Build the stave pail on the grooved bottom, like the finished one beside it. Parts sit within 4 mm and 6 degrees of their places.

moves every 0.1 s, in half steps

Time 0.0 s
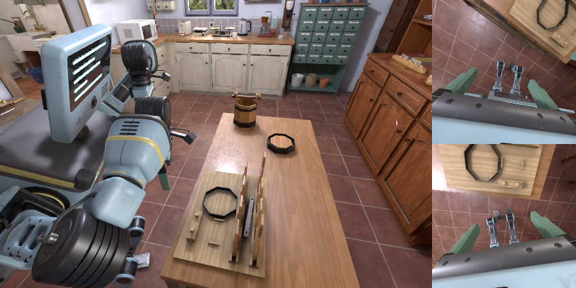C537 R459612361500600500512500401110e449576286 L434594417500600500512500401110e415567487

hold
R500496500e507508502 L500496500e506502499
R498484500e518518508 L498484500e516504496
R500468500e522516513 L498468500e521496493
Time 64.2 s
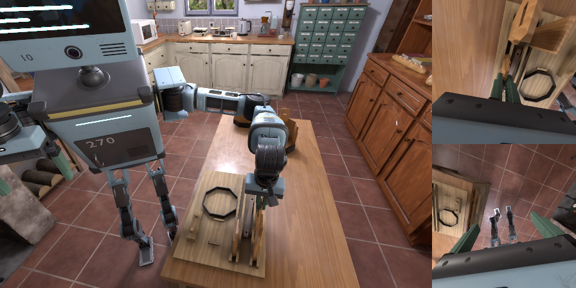C537 R400583325500600500406500465110e331563316 L532644351500600500402500521007e536591429

hold
L500496500
L500478500
L500456502
L507442513500492500500
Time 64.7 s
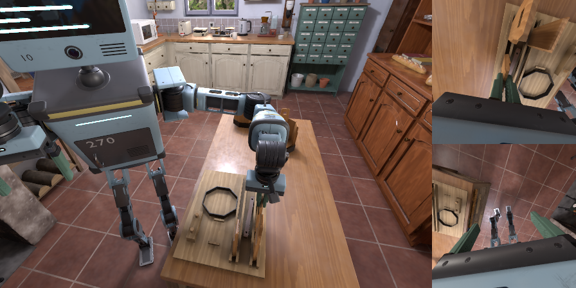C537 R400583325500600500406500465110e331563316 L533639351500600500402500521007e536590429

L516438529500480500500
L530446554500464500500
L544458578500450500500
L552472590500444500500
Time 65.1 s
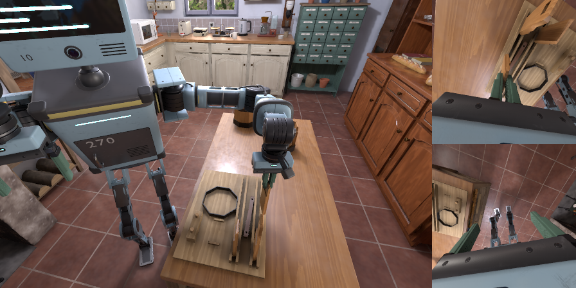C537 R400583325500600500406500465110e331563316 L539627363500600499400500495007e537586439

L554484594500440500500
L554492594500438500500
L555496595500440500500
L555498595502440500500
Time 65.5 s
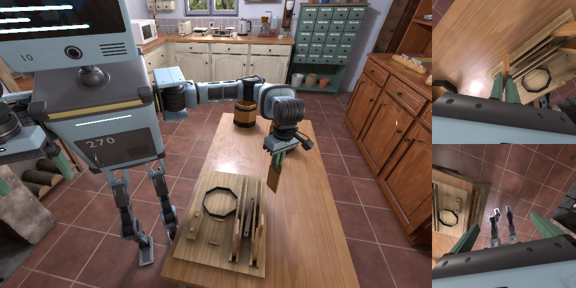C537 R400583325500600500406500465110e331563316 L551625383500600499413500451007e535583459

L555500595502440500500
L555502595500440500500
L557504597500442500500e477494564
L555508597500442500500
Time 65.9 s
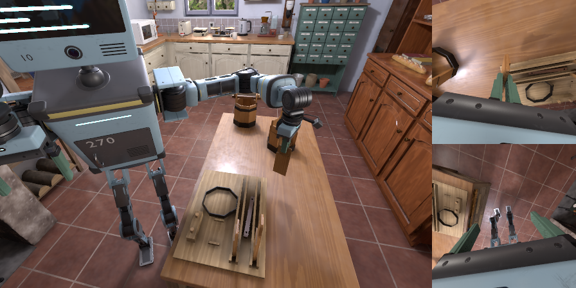C537 R400583325500600500406500465110e331563316 L564625405500600500444500417007e530581474

L555510595500440500500
L555510595500440500500
L555510595500440500500
L555512595501440498500
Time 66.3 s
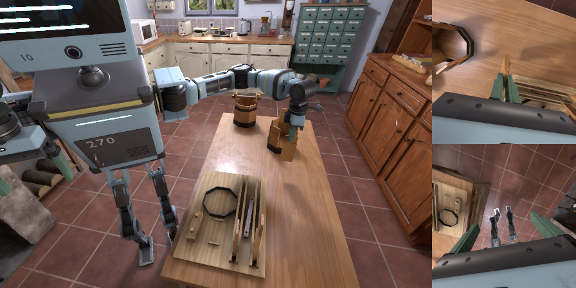C537 R400583325500600500406500465110e331563316 L576628426499600499487499401007e525579484

L554514594501440498500
L554514594500440500500e491502515
L552514592500440500500e494506510
L549514589502444500500
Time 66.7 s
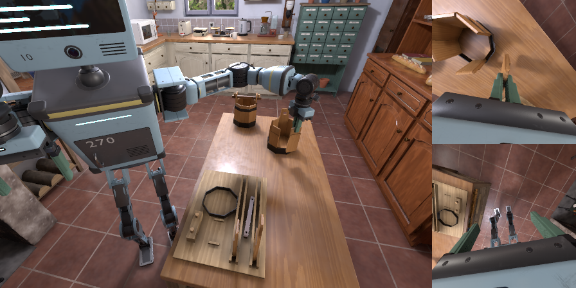C537 R400583325500600500406500465110e331563316 L587631444499600500528500404007e523579488

L542514578501454498500
L530510554500470498500
L518508532500484500500
L510504514502494500500
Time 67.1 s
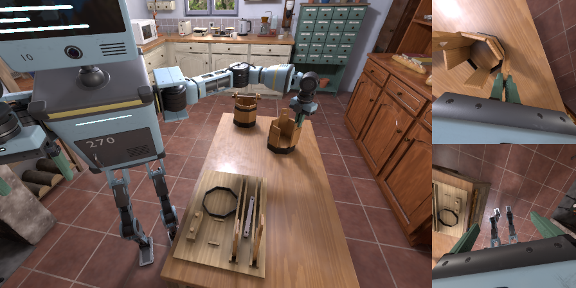C537 R400583325500600500406500465110e331563316 L596634460500600500556500417007e523579487

L503502505502498500500
hold
hold
hold
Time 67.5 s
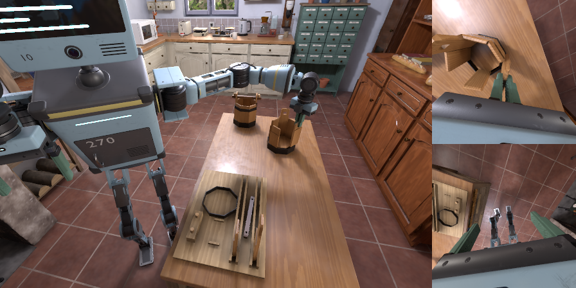C537 R400583325500600500406500465110e331563316 L596634460500600500557500418007e523579487

L494504508498500500500
L487510514
L488512511
L495512505
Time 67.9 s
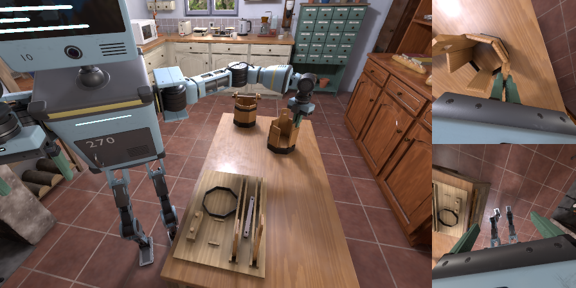C537 R400583325500600500406500465110e331563316 L594636462500600499557499418007e522579489

L499514502
L500514502
L502510500
L503506497500500500500
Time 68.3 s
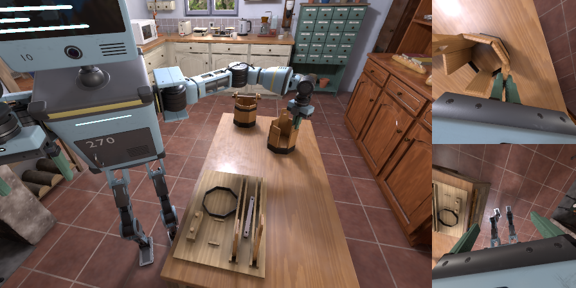C537 R400583325500600500406500465110e331563316 L594639462499600499557500418007e522579489

L502514500
L500524500
L500526502
L500524502
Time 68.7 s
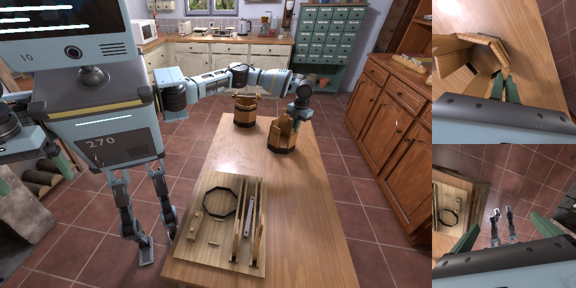C537 R400583325500600500406500465110e331563316 L594643462499600499557499418007e522580489

L500516502
L500506500
hold
hold
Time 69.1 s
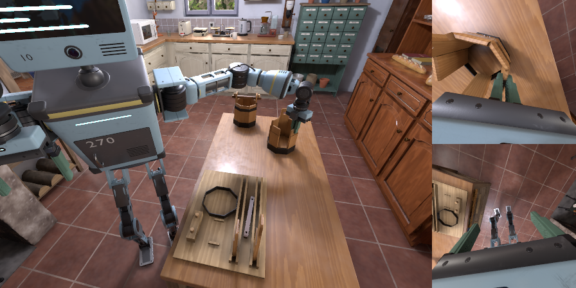C537 R400583325500600500406500465110e331563316 L594644462499600499557499418007e522580489

L500502502500500500524
hold
hold
hold
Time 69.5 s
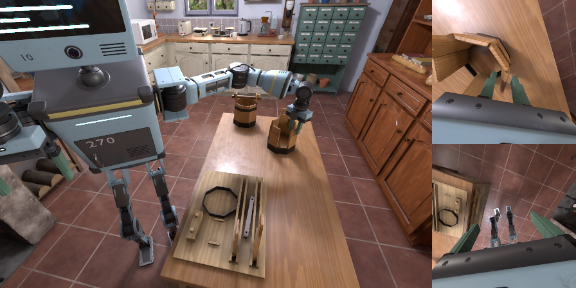C537 R400583325500600500406500465110e331563316 L594645463499600499557499418031e522580489

L500496498
L500476498
L499456496500502500509
L488446484500508500500
